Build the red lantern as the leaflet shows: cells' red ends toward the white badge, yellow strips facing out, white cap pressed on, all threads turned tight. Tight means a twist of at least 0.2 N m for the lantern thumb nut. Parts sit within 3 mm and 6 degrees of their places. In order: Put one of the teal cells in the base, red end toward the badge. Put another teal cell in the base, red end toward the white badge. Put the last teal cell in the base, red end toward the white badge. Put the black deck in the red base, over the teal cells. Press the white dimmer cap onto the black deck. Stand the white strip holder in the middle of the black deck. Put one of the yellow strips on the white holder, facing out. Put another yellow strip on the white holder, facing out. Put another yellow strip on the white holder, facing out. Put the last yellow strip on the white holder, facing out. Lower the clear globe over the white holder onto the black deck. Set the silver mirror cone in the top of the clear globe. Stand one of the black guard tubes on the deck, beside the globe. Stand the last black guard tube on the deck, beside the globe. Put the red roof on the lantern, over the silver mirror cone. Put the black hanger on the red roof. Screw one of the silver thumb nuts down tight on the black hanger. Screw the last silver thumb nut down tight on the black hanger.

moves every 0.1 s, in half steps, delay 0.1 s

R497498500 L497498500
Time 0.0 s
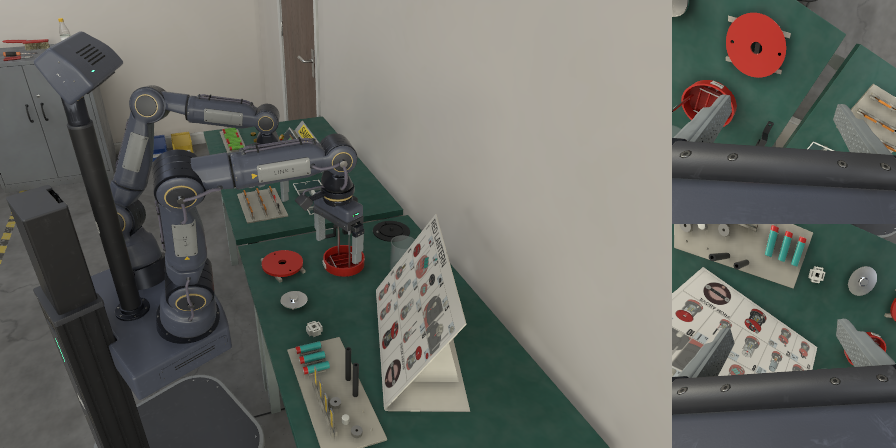C532 R498667491500600500434500575110e422612472 L450687595500600500434500575110e372616591

R497494500 L497494500
R497484500e500486500 L497484500e500486500
R496470501e500468500 L497470500e500468500
R496456501e500456500 L497456500e500458500
R497446500e500458500 L496448501e500456500
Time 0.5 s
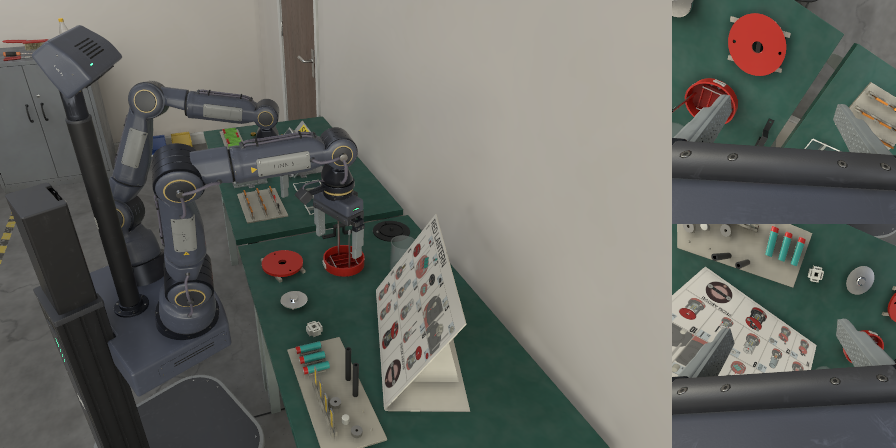C532 R498663491500600500434500575110e422609472 L450682594500600500434500575110e372613591

R497446500e503458500 L497448502e500458500
R497452500e503458500 L498452501e500458500
R498456501e500458500 L497456500e500458500
R498456501e500458500 L497458500e500458500
R496458501e500458500 L497460500e500458500
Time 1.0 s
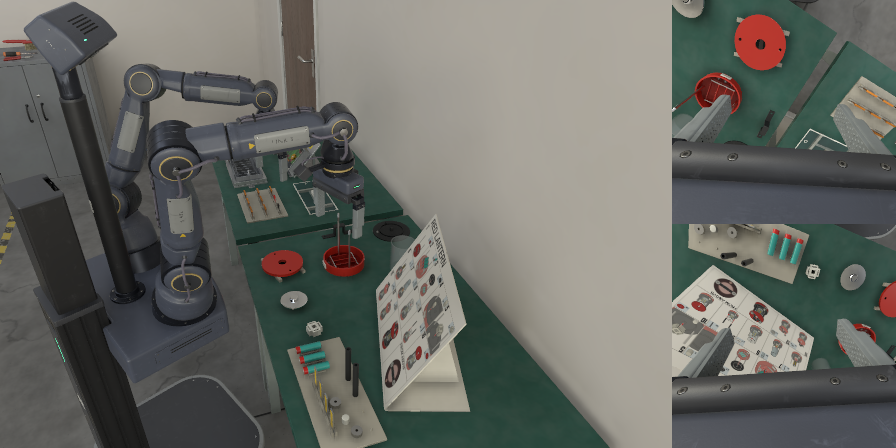C532 R498650491500600500434500575110e422597472 L450669595500600500434500575110e372601591

R496458501e500458500 L497460500e500460500
R497458500e500458500 L497458500e500460500
R497456500e500458500 L496456501e500458500
R497460500e500458500 L496458501e500458500
R496466501e500456500 L497466500e501458502
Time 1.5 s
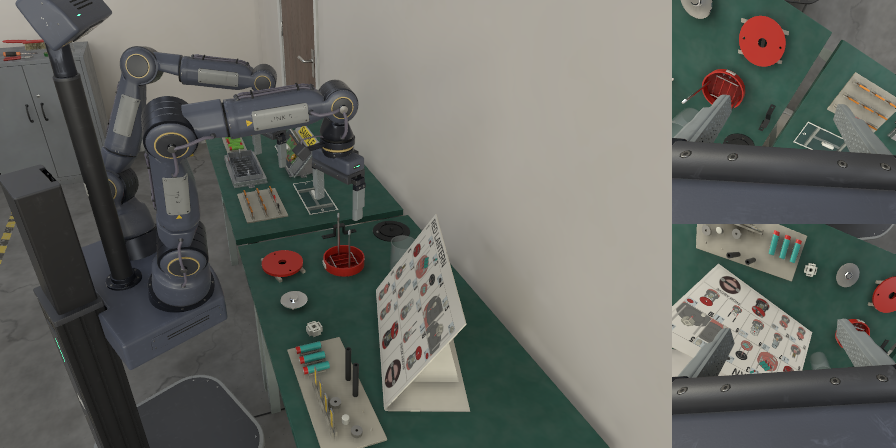C532 R498639491500600500434500575110e422586472 L449658595500600500434500575110e372590591

R496480501e500468500 L497480500e503470500
hold
hold
R497496500
hold
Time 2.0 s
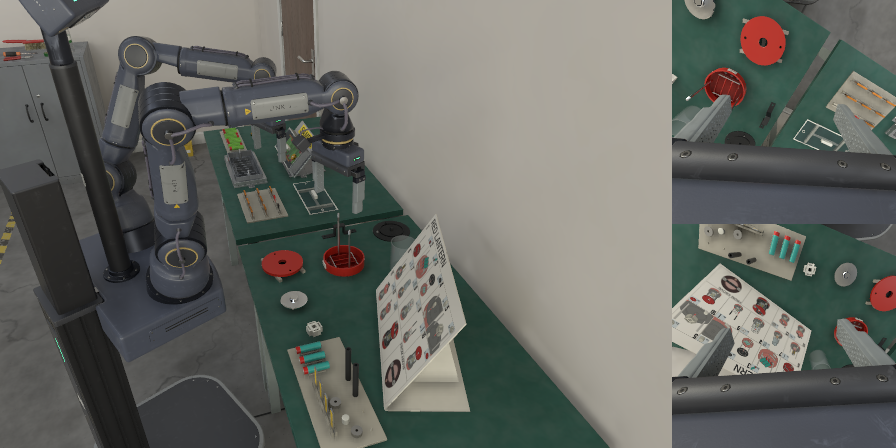C532 R498635491500600500434500575110e422580472 L450655595500600500434500575110e372584591

hold
B502500496
B507499485
B515498469
B522496454
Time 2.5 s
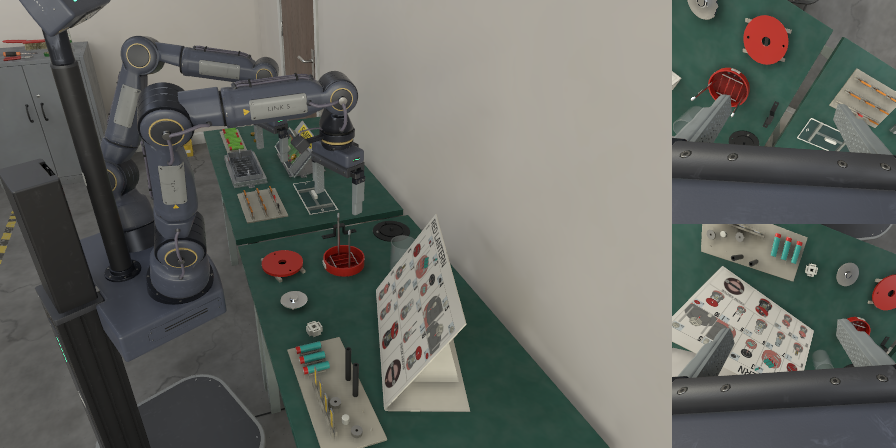C532 R498635488500600500436500577110e422580471 L453655593500600500436500577110e374584592

B527495442
B531494434
B533493429
B531494433
B529495437
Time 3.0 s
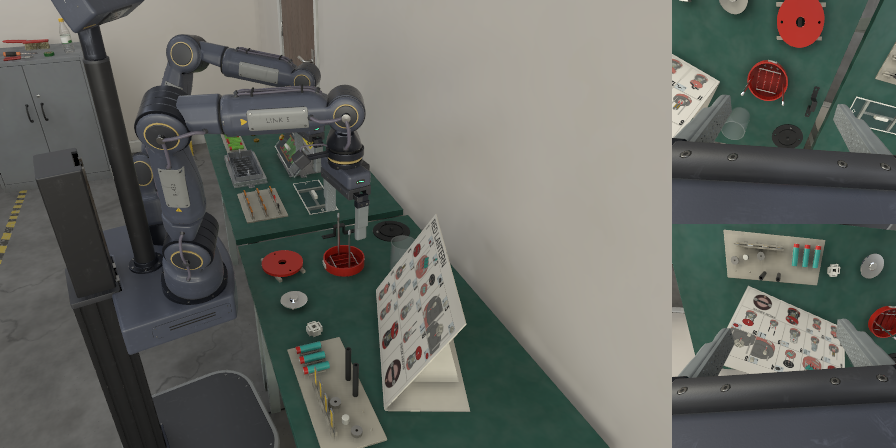C532 R502635466500600500455500589110e423580467 L481655578500600500455500589110e402584595

B525495447
B519496460
B511498477
hold
hold
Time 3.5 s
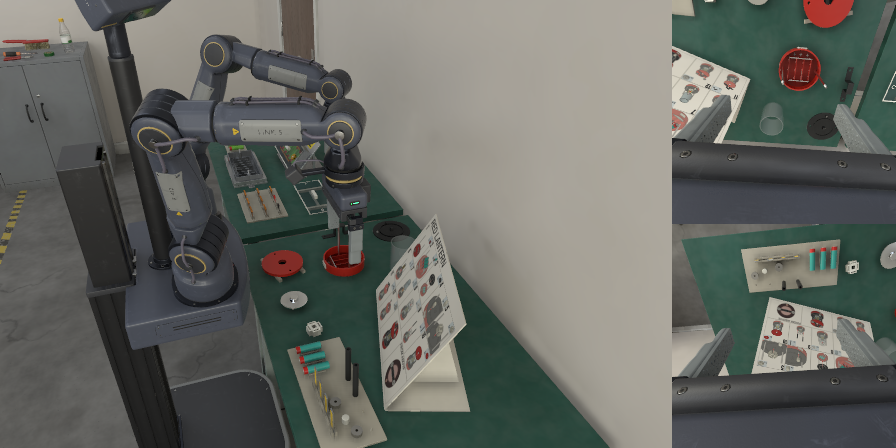C532 R500635450500600500469500595110e422580463 L497655565500600500469500595110e424584593

hold
hold
hold
hold
hold
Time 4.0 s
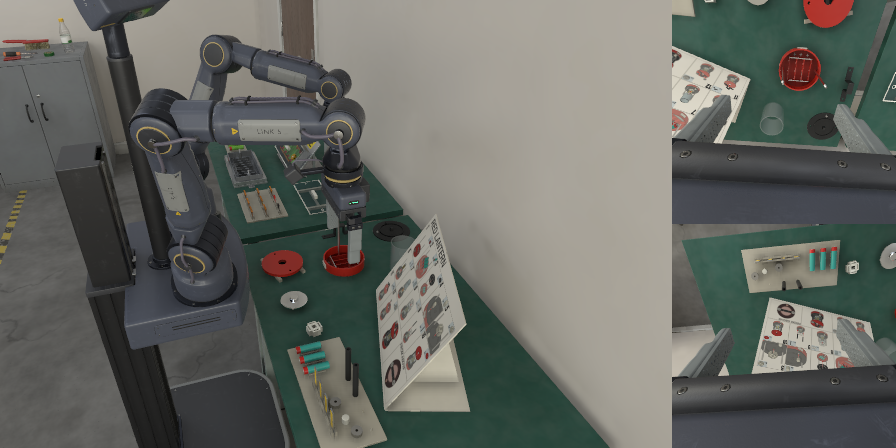C532 R500635451500600500469500595110e423580463 L497655565500600500469500595110e424584593

R490524513500488500464 L482502529500502500460
R484554525500472500500 L468508560500504500460
R478578537499458498500 L453514589500506500460
R473596544497450500500 L443516607500506500500
R469610549497444500500 L437516619500508500460
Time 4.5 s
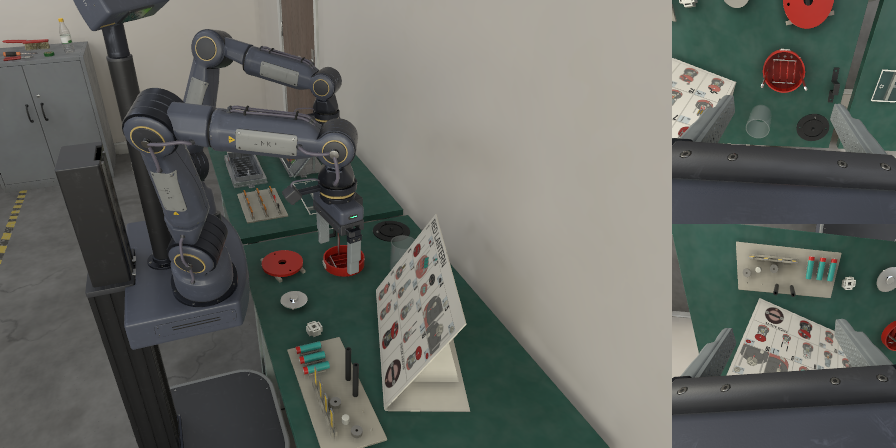C532 R497648456500600499448500586099e420580464 L489657579500600500472500596096e418582599

R471614550499442498500 L436518620500508500460
R469612549499444498500 L437518619500508500466
R471612548497444500500 L437518619500508500500
R471612548497444500500 L437516619500508500500
R471612548498444501500 L438516616500508500500
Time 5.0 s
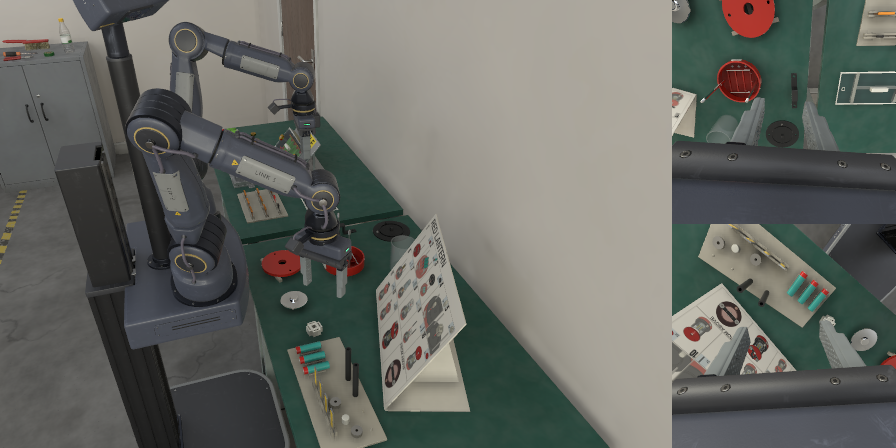C532 R490680469501600497412502547074e422580463 L473663611500600499479501598040e400580611

R471610548498444501500 L438518616501506502500
R469614549498442501500 L437518619503506500500
R473612546497444500500 L439518615502508499500
R474610545497446500500 L444516604500508500500
R474610542498450501500 L458512580
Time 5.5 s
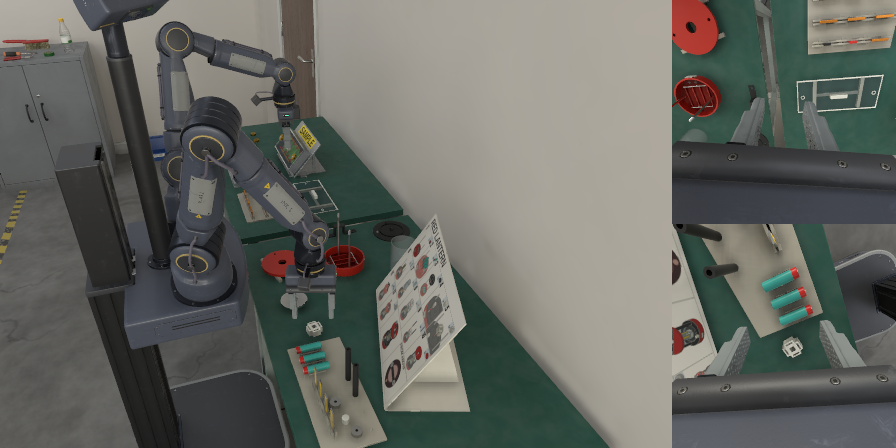C532 R482710482501600495400501496074e444584463 L456668642500600499486501599040e389581615

R480598536500458500500 L475506549501504502500
R485574524500472500500 L487502523
R490546513500486500500e560532545 L492500506
R494522502
hold
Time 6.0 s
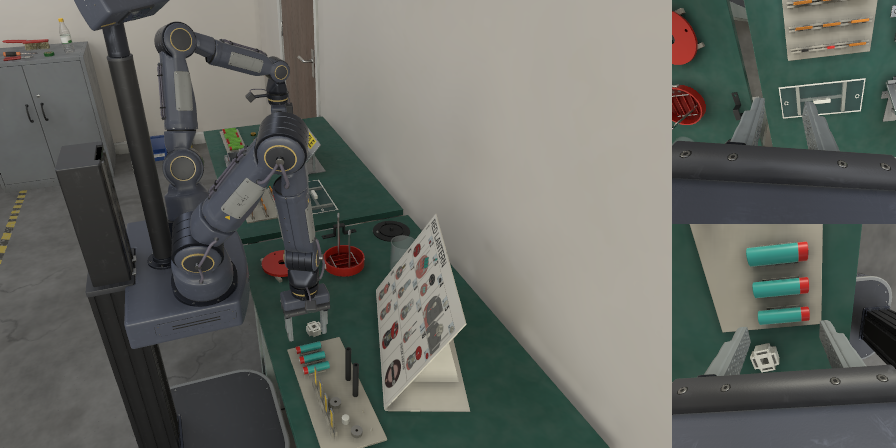C532 R478731489501600495405499469074e472595475 L451669651500600500489500599040e388581616

R499500498
hold
R500500500500498500500
L499498498
hold
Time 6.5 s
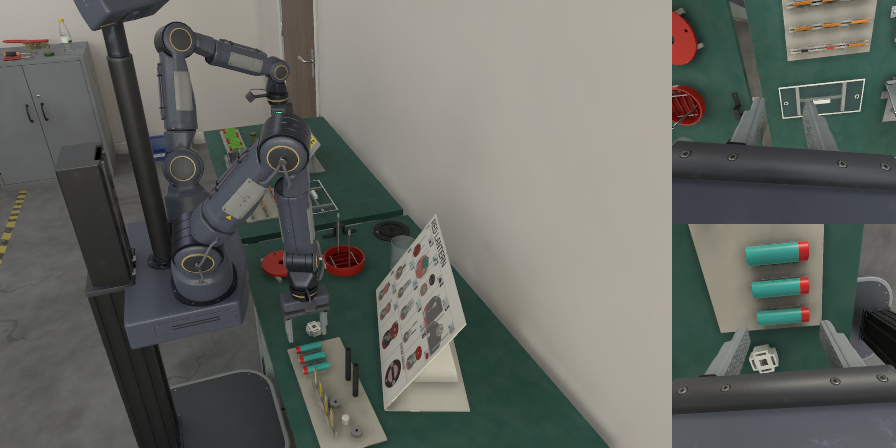C532 R478731489501600495405500469074e473596476 L451669651500600500488500599040e388581616

R499498498
hold
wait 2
L498498497
hold
L497498500
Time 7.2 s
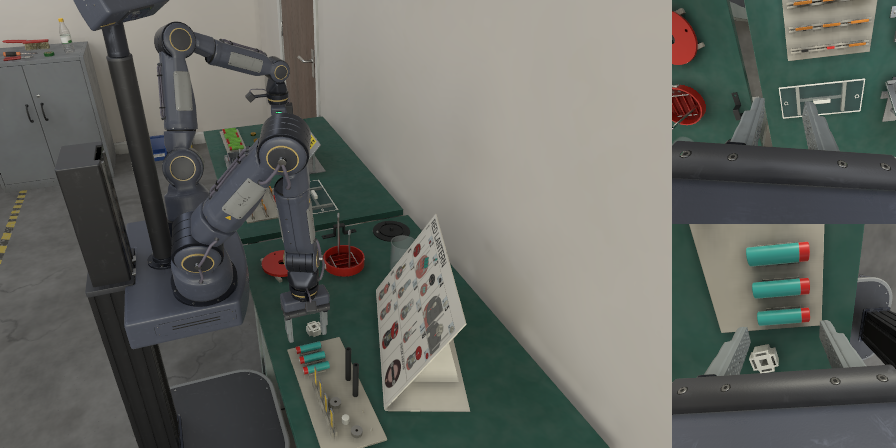C532 R478731489501600495405500469074e473596476 L451669651500600500488500599040e388581615

hold
R499510498
R499530498499502498500
R499540498
R499534498500500500500
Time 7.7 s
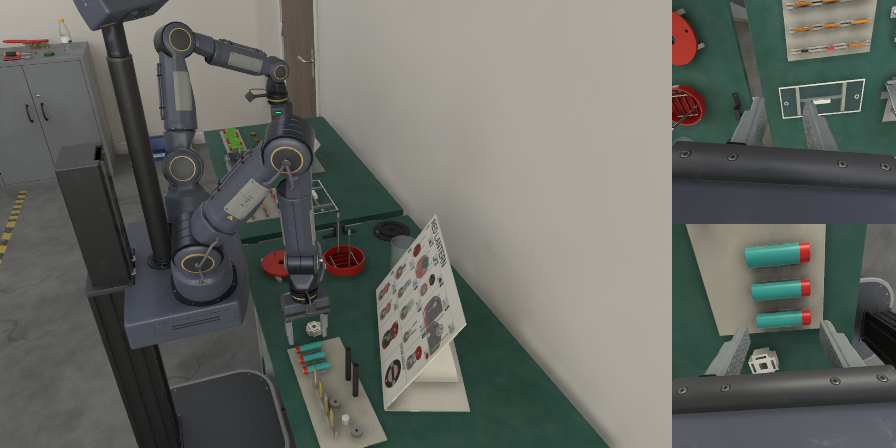C532 R478734489502600495405500469074e476598478 L451669651500600500488500599040e388581615

R498520497
hold
R498500501
hold
R500500500500500500460
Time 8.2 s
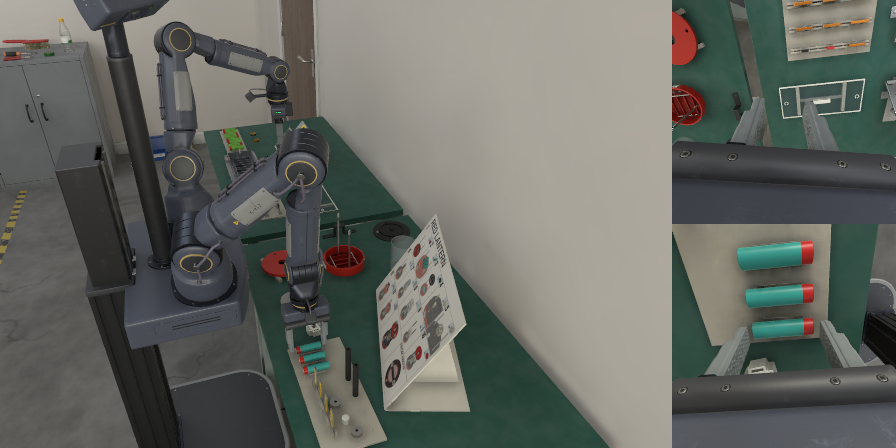C532 R478739489502600495405500469074e481604477 L451669651500600500488500599040e388581615

R499500498500500500460
R497500500500500500460
R497498500500500500460
R497498500500500500490
R499498498502500499490
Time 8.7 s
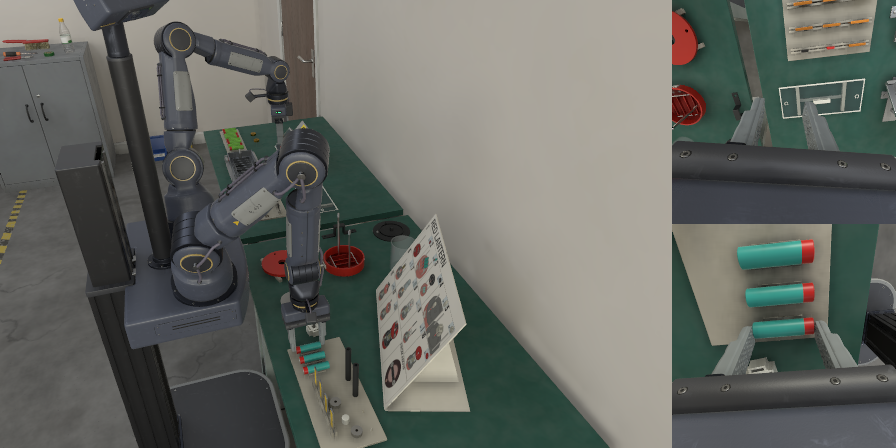C532 R478739489501600494405500469064e482604477 L451669651500600500488500599040e388581615

R499500498502500499490
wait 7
R497498500
hold
hold
hold
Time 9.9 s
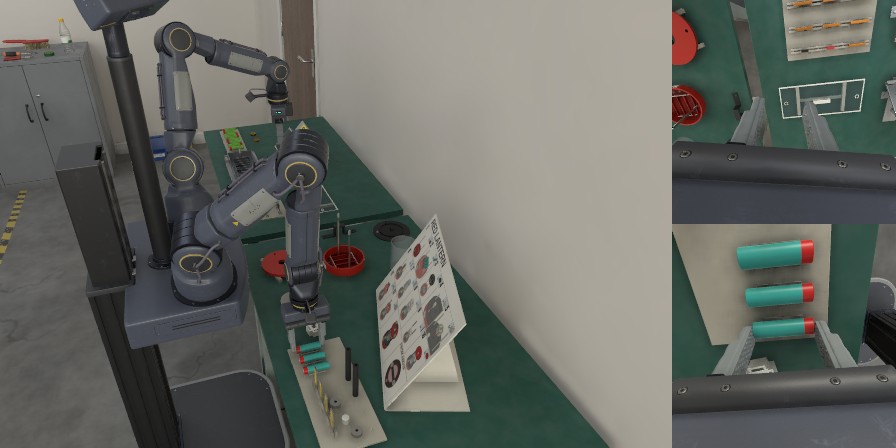C532 R478739489502600495405500469064e481604476 L451669651500600500488500599040e388581615

R495476504498500501500
R496454511
R496442541e448446530
R493444573
R488452600500500503500
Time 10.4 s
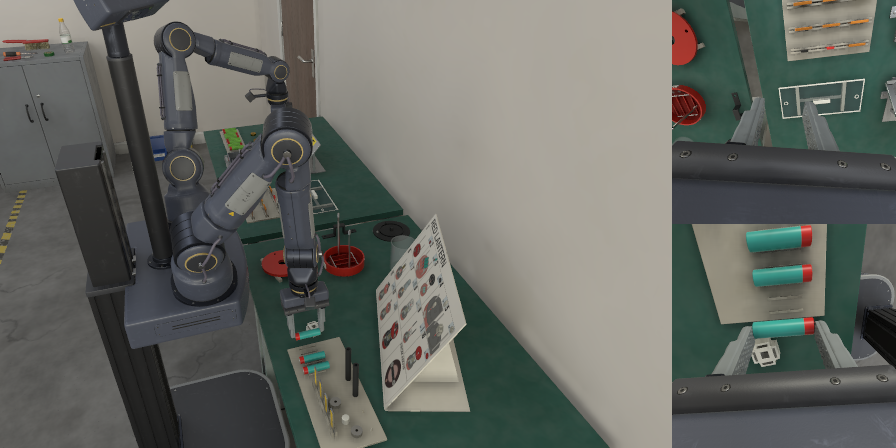C532 R478730495502600494405500469064e474596482 L451669651500600500488500599040e388581615

R486464617
R487474624501500504500
R487482621501500504500
R487486624500502503500
R487486624500502503500
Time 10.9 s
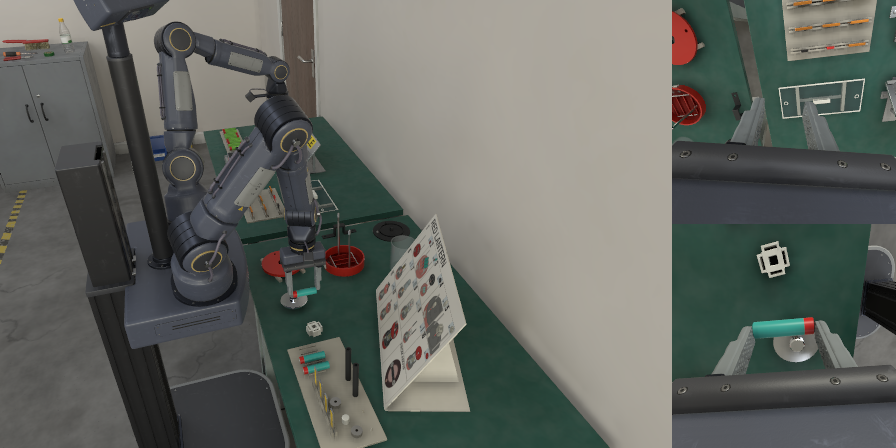C532 R474722526499600494405497469064e471593492 L451669651500600500488500599040e388581615

R491486623500500503500
R495486622501500504500
R505486622
R517484621500500503500
R542486604
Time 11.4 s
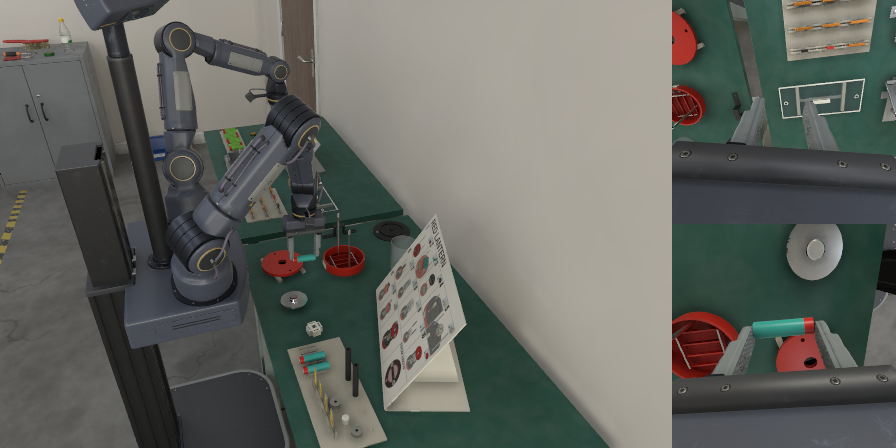C532 R474718559496600492405494470064e475599511 L451669651500600500488500599040e388581615

R570488585501500502500
R596498552501500502500
R610514522 L499498496
R601542503
R574572498
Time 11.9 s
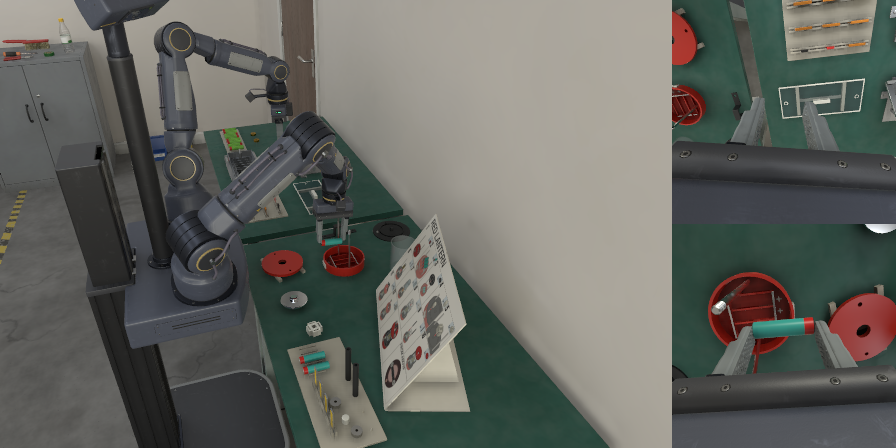C532 R496719576494599492405492470064e482611520 L451669651500600500488500599040e388581615

R540578497502500499500
R518560497
R505534496
R499512498
hold
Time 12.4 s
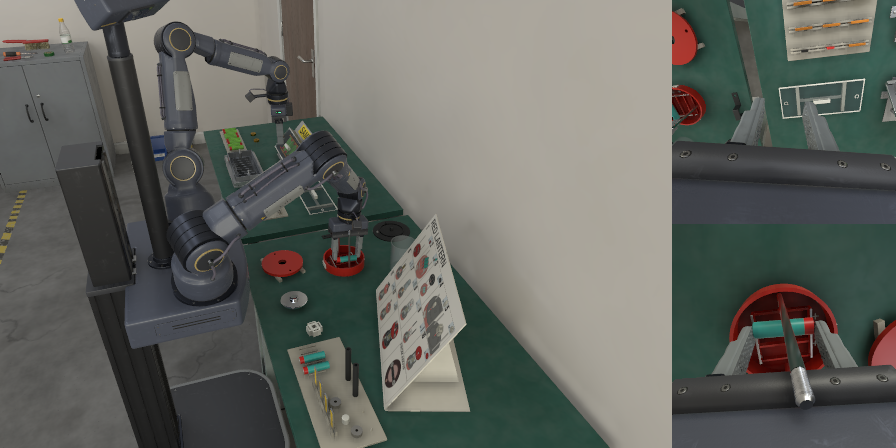C532 R504734576494600492405492470064e489624524 L451669651500600500488500599040e388581615

hold
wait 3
R499498496
hold
hold
hold
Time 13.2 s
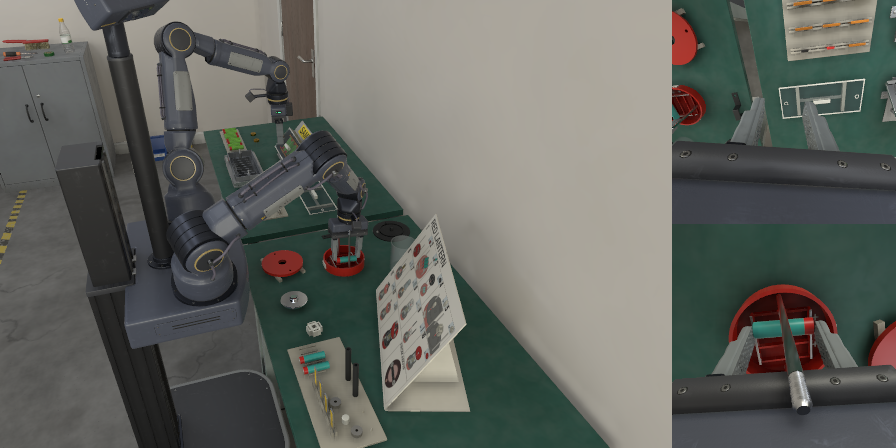C532 R504734576494600492405492470064e489624524 L451669651500600500488500599040e388581615

R500504500
R500508500
R499510498
R500508497
R502504499
R503500500
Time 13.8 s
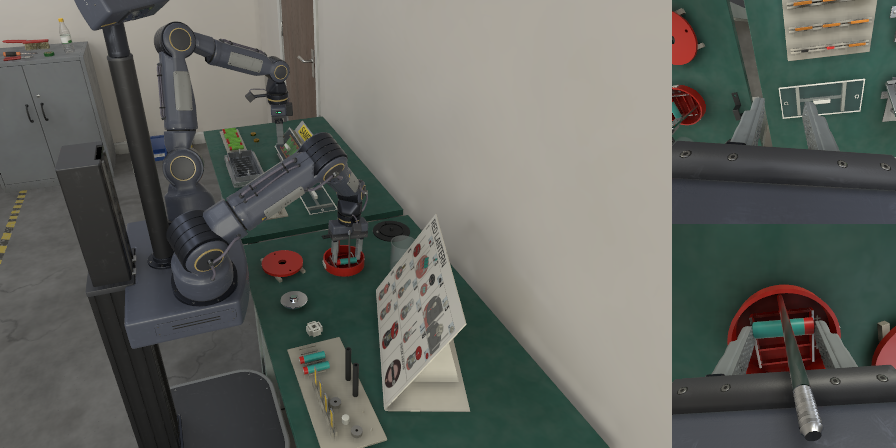C532 R504736576494600492405492470064e489626524 L451669651500600500488500599040e388581615

R502500499500500497500
R499500498504500495500
R499500498504500492500
R499500498503500490500
R498500497501500492500
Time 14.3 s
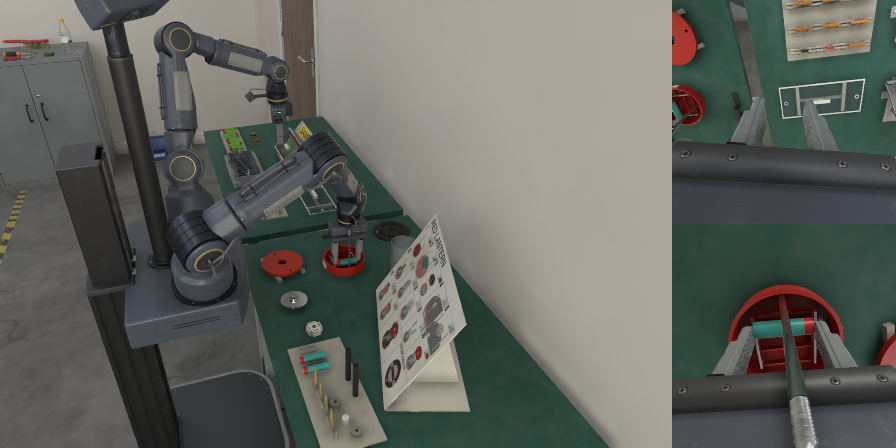C532 R504737576497600494405495470064e488625525 L451669651500600500488500599040e388581615

R498500497502500493500
hold
hold
hold
R499508498
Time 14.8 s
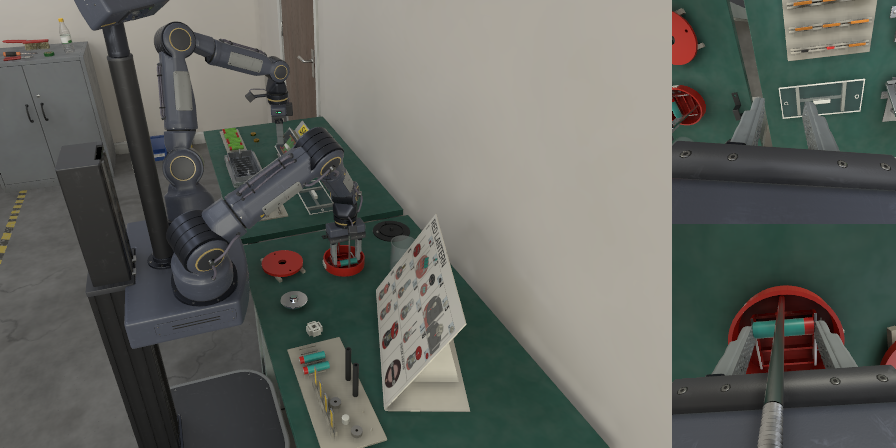C532 R504737576502600495405500469064e487623526 L451669651500600500488500599040e388581615

R499514498
R498512497
hold
hold
hold
R499498498500500500510
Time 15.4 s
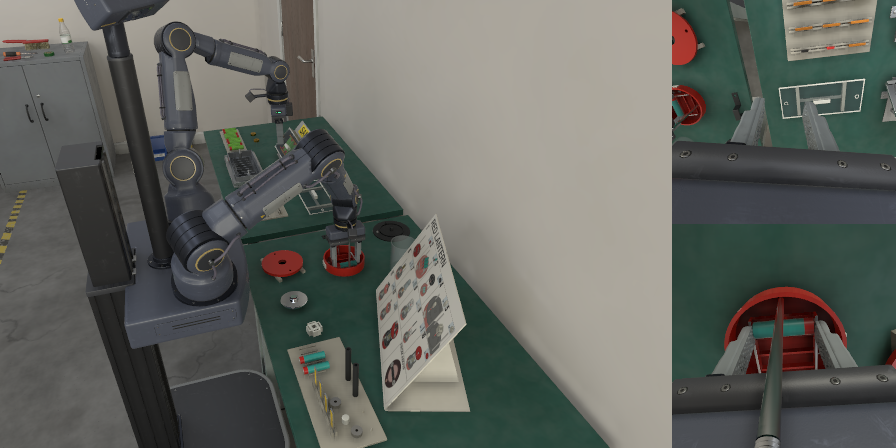C532 R504739576502600495405500470064e487624526 L451669651500600500488500599040e388581615

hold
hold
hold
R499494498
R499472498
R500444497
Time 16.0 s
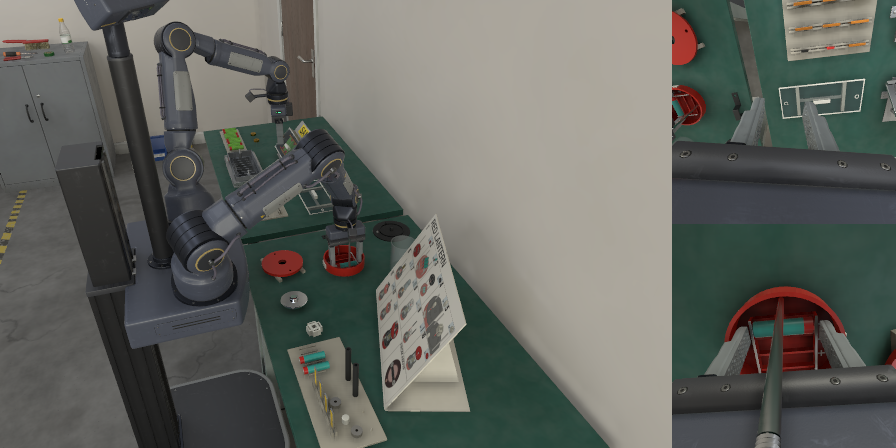C532 R504739576502600495405500470074e487624526 L451669651500600500488500599040e388581615

R504410495500502500500
R507392487500504500460
R522394470500510500460e487448444
R537410449501520502460
R534456416500534503500
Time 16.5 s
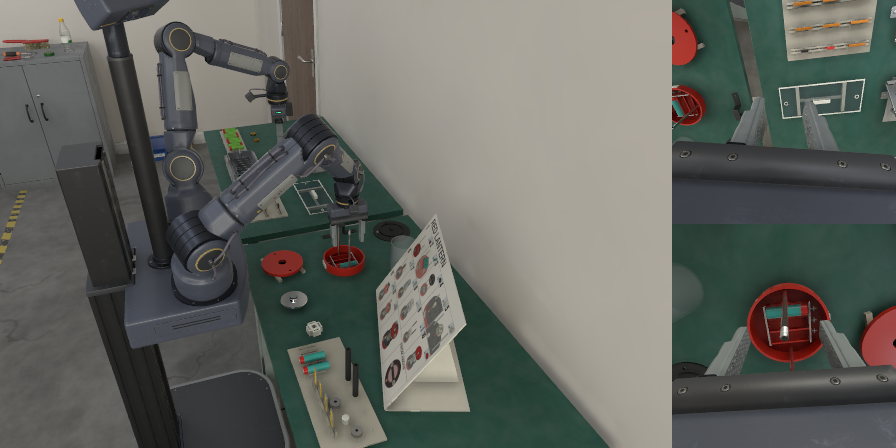C532 R507716573502600495404500473074e483611517 L451669651500600500488500599040e388581615

R520500391500546503461
R496520380500554503500
R478522376498558501500
R465520383498556501500
R461520381498558504500
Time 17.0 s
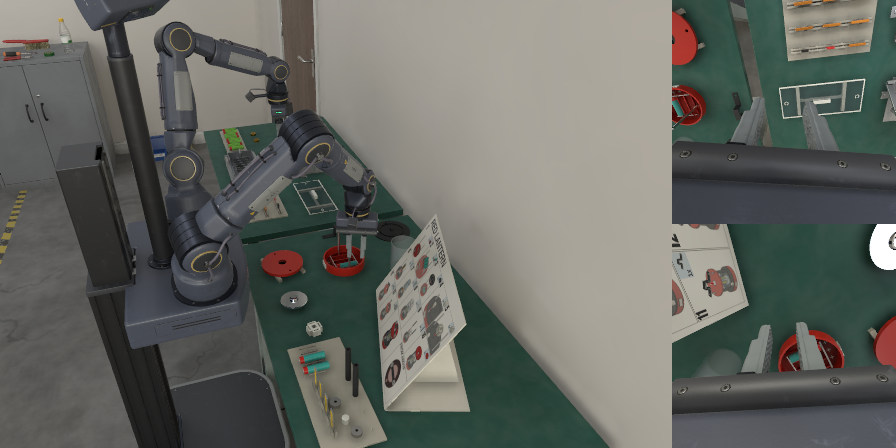C532 R509715543497600495402498520025e480601496 L451669651500600500488500599040e388581615

R458520383498556504500
R454522381497556502500
R453522383497556502500
R452520385495556504500
R453522387495556504500
